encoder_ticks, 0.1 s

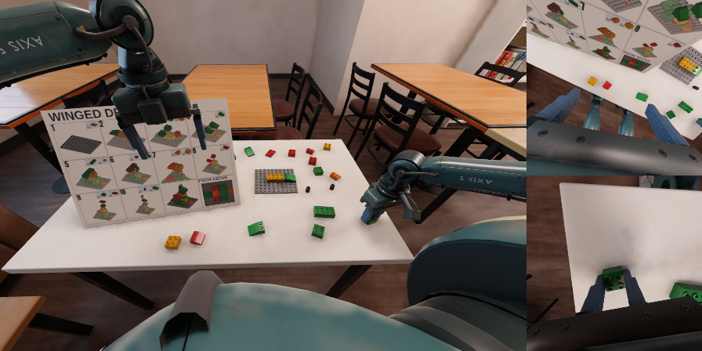R joints -7 92 -18 114 -99 66 25, 324 -437 18, 0 0 -100, -1 100 0, 30. L joints 109 22 -92 85 -73 97 -116, 476 69 277, 0 0 -100, 0 -100 0, 110. Torso joints 311. Base. Head -16 44. Camera 108 -23 504, 70 -21 -69, -28 -96 0
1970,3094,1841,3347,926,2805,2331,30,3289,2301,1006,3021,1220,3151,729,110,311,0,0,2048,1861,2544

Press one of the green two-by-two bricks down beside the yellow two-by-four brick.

1983,3142,1839,3365,969,2795,2334,0,3289,2301,1006,3021,1220,3151,729,110,311,0,0,2048,1861,2544
